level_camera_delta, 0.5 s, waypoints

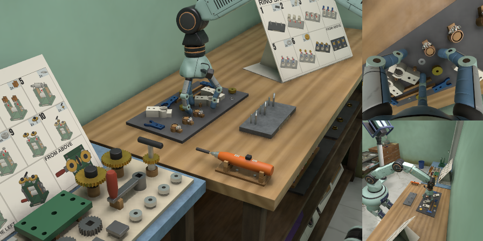R 38 553 1175, 5 99 -11, -99 6 11, 71, tips 0 -44 146, 38 22 146, -38 22 146. Base. Camera 584, -1 46 89, 100 2 0

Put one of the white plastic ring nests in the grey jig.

R502487498500498500501t500500500i500501500m499501500 B500500500
